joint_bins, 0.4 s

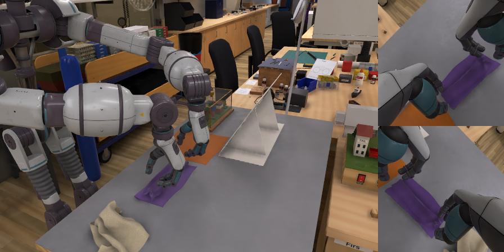R joints 82 32 -88 75 79 -82 34, 701 -140 945, -61 -12 -79, 77 15 -62, 30, tips 21 32 153, 30 83 155, 6 83 154. L joints 78 23 -81 71 74 -87 34, 711 53 951, -60 14 -79, -77 18 62, 30, tips 21 -32 153, 30 -83 155, 6 -83 154. Torso joints 568. Base. Camera 1164 -799 1506, -41 80 -44, 90 44 -3

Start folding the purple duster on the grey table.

128 128 128 129 128 128 128 65 128 128 128 128 128 128 128 128 128 128 128 128 128 128 128 128 65 128 128 128 128 128 128 128 128 128 128 128 128 128
